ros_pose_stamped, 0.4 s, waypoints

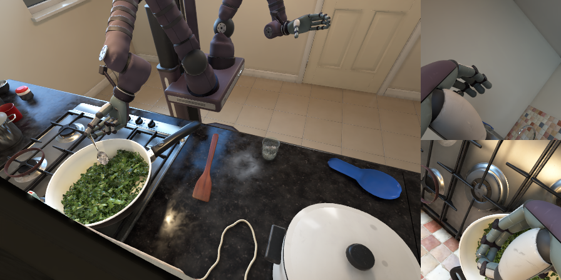R -60 -719 1119, -25 -96 -15, -28 22 -93, 0, tips 16 36 139, 24 47 140, 8 47 140, -9 36 58, -23 36 52. L 508 67 1180, 46 -88 9, -79 -46 -41, 114, tips 15 24 137, 21 -109 141, 4 -109 141, -13 -110 136, -28 -111 118. Camera 508 -1010 1587, -30 60 -74, 92 38 -7
right_pose: {position: {x: -0.0596, y: -0.7191, z: 1.1192}, orientation: {x: 0.028, y: -0.758, z: 0.623, w: 0.189}}
right_gripper: {position: 0.0000}
right_thumb: {thumb_x: 0.0157, thumb_y: 0.0359, thumb_z: 0.1392}
right_index: {index_x: 0.0240, index_y: 0.0471, index_z: 0.1401}
right_middle: {middle_x: 0.0077, middle_y: 0.0474, middle_z: 0.1402}
right_ring: {ring_x: -0.0091, ring_y: 0.0365, ring_z: 0.0577}
right_little: {little_x: -0.0226, little_y: 0.0359, little_z: 0.0515}
left_pose: {position: {x: 0.5082, y: 0.0673, z: 1.1801}, orientation: {x: 0.490, y: -0.462, z: 0.699, w: 0.241}}
left_gripper: {position: 0.1142}
left_thumb: {thumb_x: 0.0150, thumb_y: 0.0244, thumb_z: 0.1374}
left_index: {index_x: 0.0211, index_y: -0.1093, index_z: 0.1406}
left_middle: {middle_x: 0.0040, middle_y: -0.1093, middle_z: 0.1405}
left_ring: {ring_x: -0.0126, ring_y: -0.1100, ring_z: 0.1359}
left_little: {little_x: -0.0280, little_y: -0.1111, little_z: 0.1181}

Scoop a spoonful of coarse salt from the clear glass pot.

right_pose: {position: {x: -0.0399, y: -0.7318, z: 1.1223}, orientation: {x: 0.139, y: -0.775, z: 0.540, w: 0.298}}
right_thumb: {thumb_x: 0.0174, thumb_y: 0.0539, thumb_z: 0.1330}
right_index: {index_x: 0.0221, index_y: 0.0408, index_z: 0.1372}
right_middle: {middle_x: 0.0058, middle_y: 0.0366, middle_z: 0.1343}
right_ring: {ring_x: -0.0091, ring_y: 0.0366, ring_z: 0.0577}
right_little: {little_x: -0.0226, little_y: 0.0360, little_z: 0.0515}
left_pose: {position: {x: 0.5083, y: 0.0672, z: 1.1800}, orientation: {x: 0.490, y: -0.462, z: 0.699, w: 0.241}}
